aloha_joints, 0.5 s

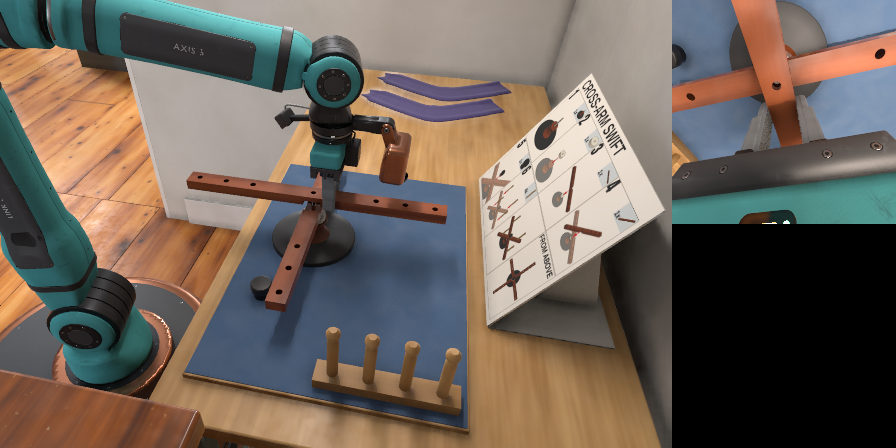R joints -5 -9 112 0 77 13, 554 47 113, 0 0 -100, 13 99 0, 30. Camera 597 -616 609, -4 77 -64, 100 7 2
[-0.094, -0.164, 1.955, 0.001, 1.347, 0.223, 0.27]

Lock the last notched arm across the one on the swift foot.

[-0.093, -0.160, 1.977, 0.001, 1.322, 0.222, 0.18]
